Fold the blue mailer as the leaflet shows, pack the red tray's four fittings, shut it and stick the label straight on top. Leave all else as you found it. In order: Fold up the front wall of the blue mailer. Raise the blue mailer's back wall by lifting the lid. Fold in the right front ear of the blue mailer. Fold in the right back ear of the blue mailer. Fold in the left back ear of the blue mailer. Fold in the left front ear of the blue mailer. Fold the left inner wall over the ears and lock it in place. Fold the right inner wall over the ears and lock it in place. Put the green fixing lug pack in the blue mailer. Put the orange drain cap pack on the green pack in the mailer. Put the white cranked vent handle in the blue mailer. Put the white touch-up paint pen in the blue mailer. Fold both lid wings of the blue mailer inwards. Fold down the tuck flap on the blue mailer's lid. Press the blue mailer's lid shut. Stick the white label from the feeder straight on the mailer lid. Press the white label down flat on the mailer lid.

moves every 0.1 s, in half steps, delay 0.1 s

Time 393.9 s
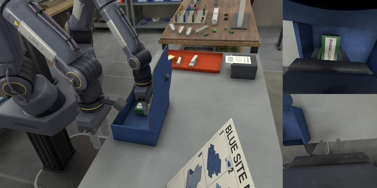C535 R460624368500600500470500404044e410510392 L494654436507600498469500405054e456530463

L499500503
hold
hold
hold
hold
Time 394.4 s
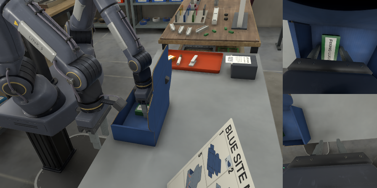C535 R460624368500600500470500404044e410510392 L495654436507600498470500405070e456530463

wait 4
L499500503
L499498506
hold
L499498503
hold
hold
L498472501
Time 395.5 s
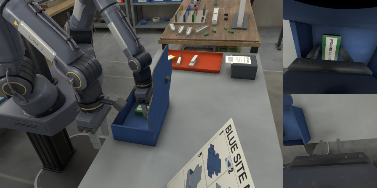C535 R460624368500600500470500404044e410510392 L495654437507600498470500405070e456530464

L498430501
L498400501
L499396503
L505412518499496503500
L511442546501490504500
